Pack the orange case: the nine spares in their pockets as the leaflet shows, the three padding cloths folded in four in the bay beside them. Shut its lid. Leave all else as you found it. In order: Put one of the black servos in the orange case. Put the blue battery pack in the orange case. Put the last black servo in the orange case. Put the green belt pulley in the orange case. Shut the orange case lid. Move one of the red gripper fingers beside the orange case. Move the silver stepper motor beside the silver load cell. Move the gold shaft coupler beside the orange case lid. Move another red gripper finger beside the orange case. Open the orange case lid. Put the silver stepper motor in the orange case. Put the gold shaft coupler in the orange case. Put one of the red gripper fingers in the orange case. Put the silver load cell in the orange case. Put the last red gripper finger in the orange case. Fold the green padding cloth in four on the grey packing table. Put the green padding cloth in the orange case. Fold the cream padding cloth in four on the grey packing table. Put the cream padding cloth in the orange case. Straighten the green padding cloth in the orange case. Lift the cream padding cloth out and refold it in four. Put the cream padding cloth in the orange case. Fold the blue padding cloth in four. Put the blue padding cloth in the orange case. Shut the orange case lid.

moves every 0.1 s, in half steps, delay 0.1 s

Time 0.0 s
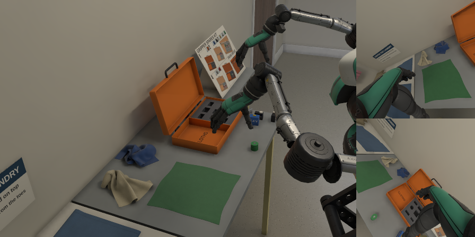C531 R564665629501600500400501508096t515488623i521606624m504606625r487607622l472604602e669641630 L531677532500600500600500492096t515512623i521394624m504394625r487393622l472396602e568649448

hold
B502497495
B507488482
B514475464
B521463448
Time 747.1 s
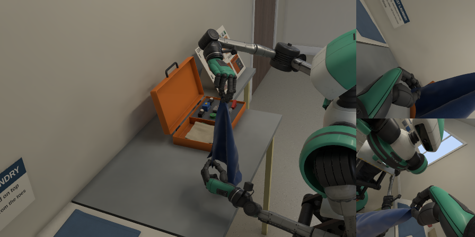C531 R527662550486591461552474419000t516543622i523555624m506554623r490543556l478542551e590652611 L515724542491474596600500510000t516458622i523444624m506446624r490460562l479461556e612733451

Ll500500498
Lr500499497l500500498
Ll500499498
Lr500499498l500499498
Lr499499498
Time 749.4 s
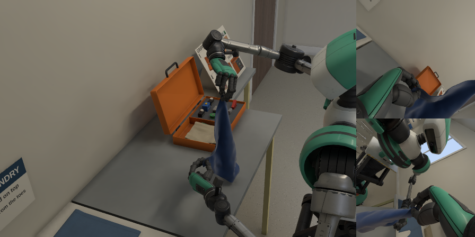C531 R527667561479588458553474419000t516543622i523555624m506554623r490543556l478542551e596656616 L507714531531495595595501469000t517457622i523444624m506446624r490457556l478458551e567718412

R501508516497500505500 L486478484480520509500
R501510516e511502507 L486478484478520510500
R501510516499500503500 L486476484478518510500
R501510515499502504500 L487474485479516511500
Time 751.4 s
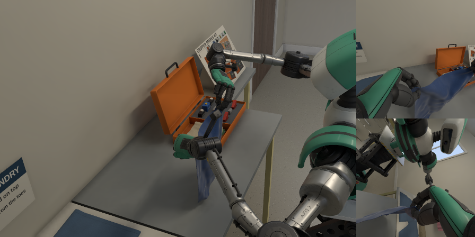C531 R524682571466581453555477420000t516543622i523555624m506554623r490543556l478542551e604665620 L498688519522577560588510454000t517457622i523444624m506446624r490457556l478458551e540675402

R495512504499500503500 L497478499485492513500
R496508501 L499484498490494508500
R498506501 L500490500495496504500
L500496500497500503500
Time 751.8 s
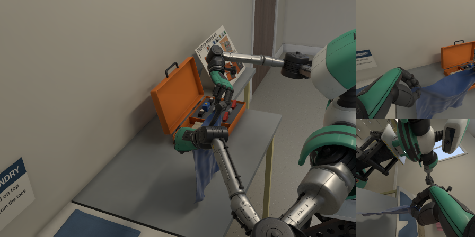C531 R523684572464580452555477420000t516543622i523555624m506554623r490543556l478542551e604666620 L497684518513583554590514458000t517457622i523444624m506446624r490457556l478458551e538675404

hold
hold
hold
hold
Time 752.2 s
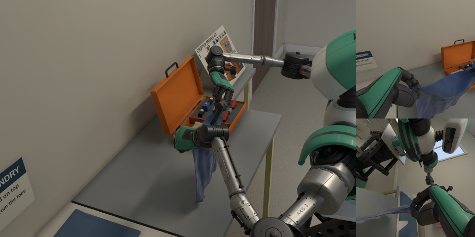C531 R523684572464580452555477420000t516543622i523555624m506554623r490543556l478542551e604666620 L497684518512584553589514458000t517457622i523444624m506446624r490457556l478458551e537675405

hold
R500500500498500501500
hold
hold
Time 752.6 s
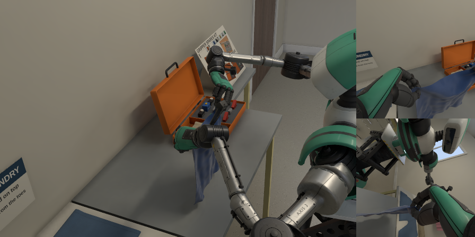C531 R523685572464580452555477420000t516543622i523555624m506554623r490543556l478542551e604666620 L497684518512584553589514457000t517457622i523444624m506446624r490457556l478458551e537675405

hold
hold
hold
hold
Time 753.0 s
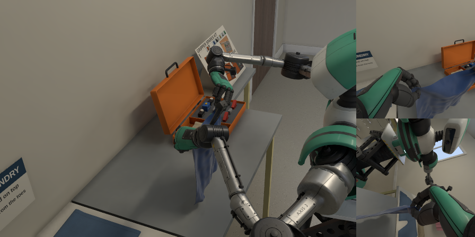C531 R523685572464580452555476420000t516543622i523555624m506554623r490543556l478542551e604666620 L497684518512584553589514457000t517457622i523444624m506446624r490457556l478458551e537675405

hold
hold
hold
hold
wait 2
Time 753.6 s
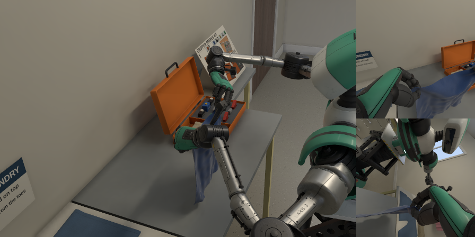C531 R523685572464580452555476420000t516543622i523555624m506554623r490543556l478542551e604666620 L497684518512584553589514457000t517457622i523444624m506446624r490457556l478458551e537675405

hold
B503501500
B510502499
B520504498
B527506497
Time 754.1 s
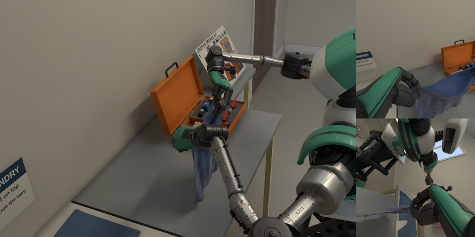C531 R522684572464580452555477420000t516543622i523555624m506554623r490543556l478542551e603666621 L495683519512584553589515457000t517457622i523444624m506446624r490457556l478458551e536675405

B530507497
B527506497
B521504498
B511502499
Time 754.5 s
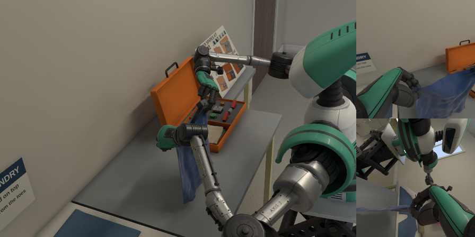C531 R509685576464580452554476419000t516543622i523555624m506554623r490543556l478542551e592666623 L482685523513584553589514457000t517457622i523444624m506446624r490457556l478458551e524675408

hold
hold
hold
hold
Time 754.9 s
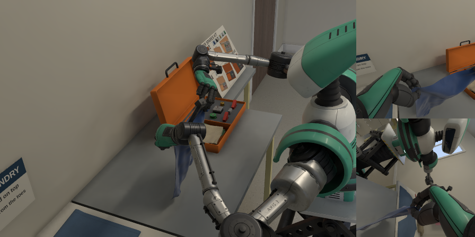C531 R509684577463580452554477419000t516543622i523555624m506554623r490543556l478542551e590666624 L482684523513584553589514457000t517457622i523444624m506446624r490457556l478458551e521675409

hold
hold
hold
hold
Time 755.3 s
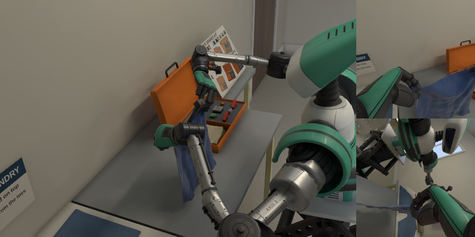C531 R509685577464580452554476419000t516543622i523555624m506554623r490543556l478542551e590666624 L481684523513584553589514457000t517457622i523444624m506446624r490457556l478458551e521675409

R502498499
hold
R498500501
R494500502 L494500502
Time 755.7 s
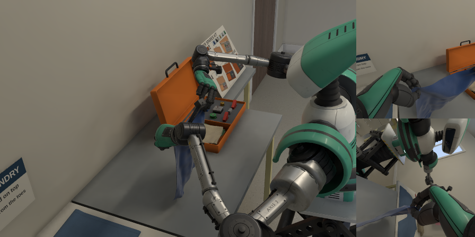C531 R509684577464580452554476419000t516543622i523555624m506554623r490543556l478542551e590666624 L482684523513584553589514457000t517457622i523444624m506446624r490457556l478458551e521675409

R489500506500502500500 L489500504
R480500509501504502500 L480500509497500499500
R469500515 L470500512495498498500
R462500518501504504500 L462500518495498498500
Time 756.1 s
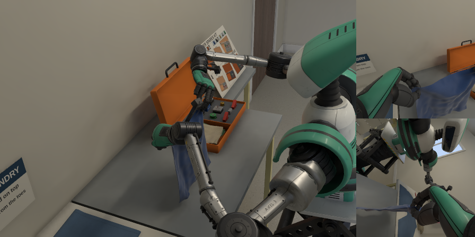C531 R506685578462580453553477418000t516543622i523555624m506554623r490543556l478542551e589666623 L479684524513584552589513456000t517457622i523444624m506446624r490457556l478458551e520676411

R454502520499506504500 L454502520496498499500
R452504521499508504500 L452502519496498499500
R453508518501508502500 L452506519494498500500
R453508518501508502500e466490476 L453508518
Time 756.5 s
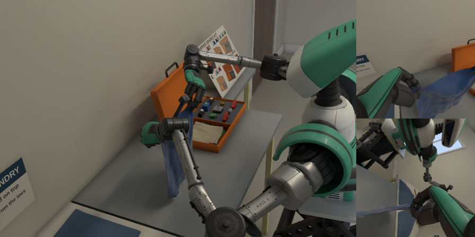C531 R497685582459579454550478417000t516543622i523555624m506554623r490543556l478542551e582666620 L470685528514586549590510457000t517457622i523444624m506446624r490457556l478458551e514678419

R453512518499508503500e464492475 L454512520496500499500
R459514516499506503500e468496475 L459512516496498501500
R468518511501506502500e476502481 L469518513
R485518505501506502500e494506496 L485520505499498504500
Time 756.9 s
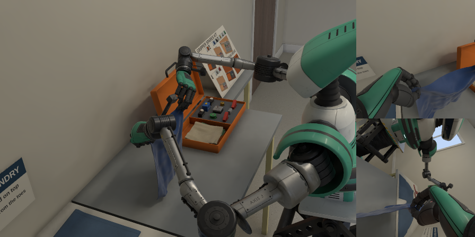C531 R488688586456578456547478415000t516543622i523555624m506554623r490543556l478542551e575665615 L461688532514587547590509457000t517457622i523444624m506446624r490457556l478458551e510680426

R503522497 L503522497503500508500
R522526490503502501500 L521526488503500509500
R533528486503502501500 L535528484503500509500
R538528482503502503500 L540528482505500509500
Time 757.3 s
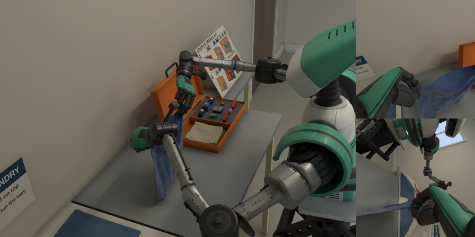C531 R489693585455579458545479413000t516543622i523555624m506554623r490543556l478542551e576667616 L462693531509587548589514457000t517457622i523444624m506446624r490457556l478458551e512682424

R540530482503500503500 L542530481505502507500
R542528481 L542530481504504505500
R542528481503500501500e540508524 L542528481501504504500
R542528481504500501500 L541528479501504504500
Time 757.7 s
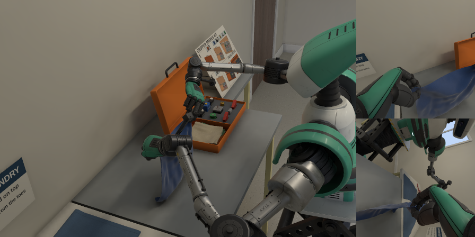C531 R497699581453579460545482413000t516543622i523555624m506554623r490543556l478542551e586671622 L470699527506586550588519457000t517457622i523444624m506446624r490457556l478458551e518682415

R542528481504498501500 L542528481501504504500
R542530481503498501500 L542528481503504503500
R540528482503498503500 L540528482
R540528482 L540530482501504502500
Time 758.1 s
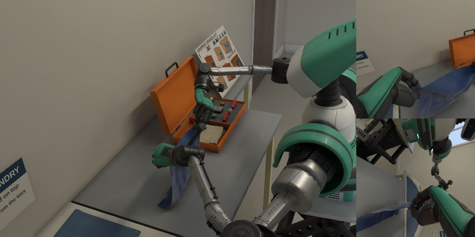C531 R505705578453579462545485412000t516543622i523555624m506554623r490543556l478542551e594673625 L478704523504586551586523455000t517457622i523444624m506446624r490457556l478458551e523680408

R540530482503498501500 L540530482500506500500
R540530482503498501500 L540530482500506500500
R540532482503498503500e536500511 L538532481499506498500
R538532482503500503500 L538532482499506498500
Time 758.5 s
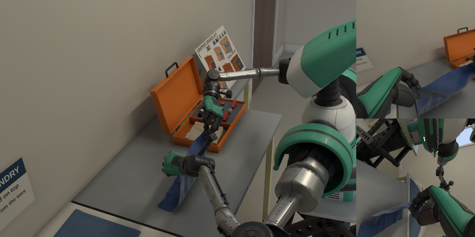C531 R513711574452579463547488412000t516543622i523555624m506554623r490543556l478542551e602675628 L486710520505586551585523452000t517457622i523444624m506446624r490457556l478458551e529676402

R538532482503500503500 L538532482499506496500
R538532482503498501500 L538530482499508496500
R538532482503498501500 L536532483499508496500
R536534483504498501500 L536534483497506497500
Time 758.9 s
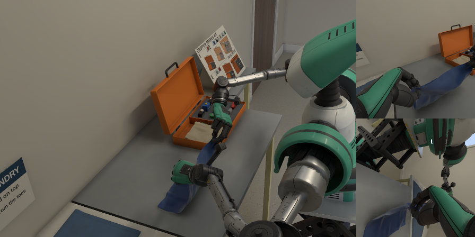C531 R521718570450579465547490412000t516543622i523555624m506554623r490543556l478542551e609676629 L494717516510586550583521448000t517457622i523444624m506446624r490457556l478458551e533671398

R536534483 L536536483497504497500
R536536483502500499500 L535534484496504495500
R535536484502500499500 L533534484495504493500
R529532486504500499500 L530532488495504493500
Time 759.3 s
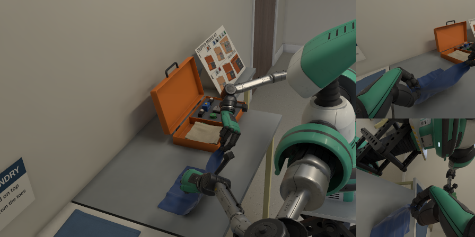C531 R528725567450580466547492412000t516543622i523555624m506554623r490543556l478542551e615677630 L501724512514587548581518445000t517457622i523444624m506446624r490457556l478458551e536668396

R526528489 L526528489
R518520492502500499500 L518522492499502496500
R514514493502500499500 L513514494
hold
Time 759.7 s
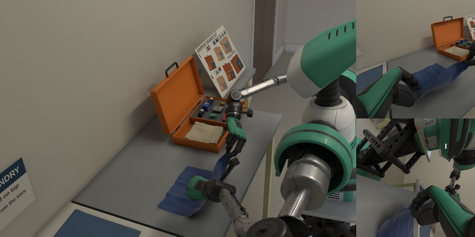C531 R533730564451581468548494412000t516543622i523555624m506554623r490543556l478542551e618678630 L506730510517587546581514443000t517457622i523444624m506446624r490457556l478458551e537666395

hold
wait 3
R501498502
hold
hold
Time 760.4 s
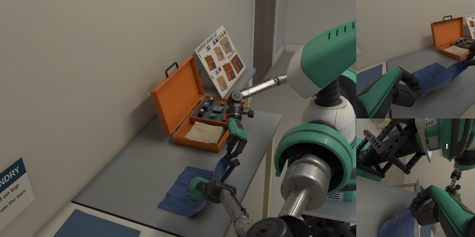C531 R534731564451581468547494412000t516543622i523555624m506554623r490543556l478542551e618678630 L506730510517587546581514443000t517457622i523444624m506446624r490457556l478458551e537666395

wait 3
R494500502499500498500 L496500501498500501500
R489500504500500494500 L491500503497498499500
R480498509499500490500e471498497 L480498505496496499500
R474498511499500485500 L473498507493494498500
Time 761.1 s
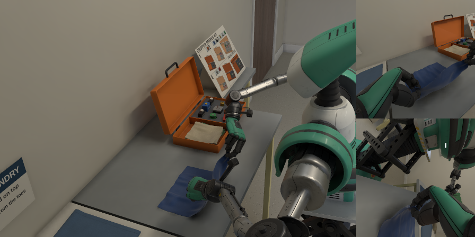C531 R532731565453582468547493412000t516543622i523555624m506554623r490543556l478542551e617678630 L505730510517588545581513443000t517457622i523444624m506446624r490457556l478458551e537667395

R467496514498500482500 L466498512490492497500
R463498515497500480500 L463498515490492495500
R459498516498502482500 L461498516490492495500
R459500516499504485500 L459500516488490496500
